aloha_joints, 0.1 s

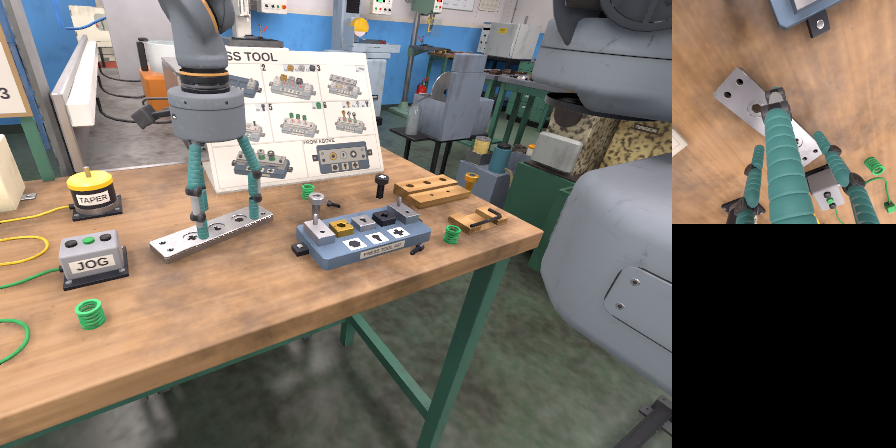R joints -34 5 59 80 -13 49 87, 581 299 41, 0 0 -100, -95 -32 0, 92. Torso joints 843. Camera 49 396 335, 74 -45 -50, -48 -87 7
[-0.585, 0.087, 1.029, 1.388, -0.222, 0.849, 1.518, 0.72, 0.843]

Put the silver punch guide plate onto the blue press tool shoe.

[-0.584, 0.089, 1.029, 1.391, -0.210, 0.832, 1.517, 0.72, 0.843]
